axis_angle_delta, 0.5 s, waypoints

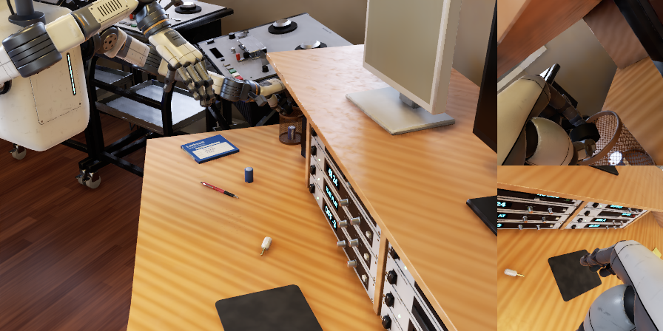R 437 74 399, 0 0 -100, 100 0 0, 96, tips 15 -12 123, 21 106 124, 4 106 125, -13 107 122, -28 104 102. L 342 652 117, 19 50 -84, -28 -80 -54, 3, tips 15 -35 125, 15 -60 125, 7 -45 63, -10 -43 56, -22 -42 51. Camera 1234 -877 916, -49 72 -49, 83 55 -2

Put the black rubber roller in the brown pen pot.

right position: 0.0 0.0 0.0
left position: 1.2 2.6 -1.9; rotation: -0.92 0.31 -0.22 2.1; gripper: 0.0; thumb: 0.1 -1.5 -0.5; index: 0.2 1.4 -0.5; middle: 0.0 0.0 0.0; ring: -0.1 0.1 0.1; little: 0.0 0.0 0.0
